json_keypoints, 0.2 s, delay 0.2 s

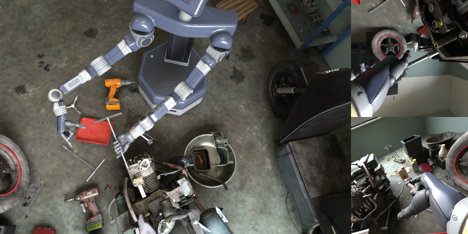R 644 -444 422, 24 78 -58, 95 -32 -3, 71, tips 15 -12 123, 15 104 124, 6 43 75, -10 40 67, -21 39 60. L 713 -218 455, 87 -23 43, -16 70 70, 0, tips 54 -100 78, 23 -47 56, 5 -45 53, -12 -42 47, -29 -42 44. Base. Camera 930 -4 1641, -38 4 -92, -16 98 11
{"right": {"points": [614.4, -538.0, 491.6, 600.7, -430.1, 423.6, 686.7, -458.8, 421.3], "thumb": [15.0, -12.0, 122.9], "index": [15.1, 104.2, 124.2], "middle": [6.1, 43.2, 74.8], "ring": [-10.2, 40.4, 66.6], "little": [-21.4, 38.6, 59.8]}, "left": {"points": [608.0, -189.6, 403.3, 711.0, -210.6, 461.9, 714.2, -224.5, 447.9], "thumb": [54.5, -100.0, 78.0], "index": [22.5, -46.7, 56.2], "middle": [4.9, -44.8, 52.8], "ring": [-12.4, -42.5, 46.9], "little": [-29.1, -42.3, 44.1]}, "base": [0.0, 0.0, 0.000]}

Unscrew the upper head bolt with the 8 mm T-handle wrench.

{"right": {"points": [614.3, -538.0, 491.7, 600.7, -430.1, 423.7, 686.7, -458.7, 421.4], "thumb": [15.0, -12.0, 122.5], "index": [15.2, 105.9, 123.5], "middle": [6.2, 43.6, 75.3], "ring": [-10.3, 40.2, 66.9], "little": [-21.8, 38.6, 59.7]}, "left": {"points": [608.9, -187.7, 403.6, 712.5, -208.6, 461.4, 715.5, -222.6, 447.4], "thumb": [54.3, -99.8, 78.3], "index": [22.7, -49.1, 54.9], "middle": [4.9, -47.8, 51.7], "ring": [-12.6, -45.0, 46.1], "little": [-29.5, -43.7, 43.4]}}
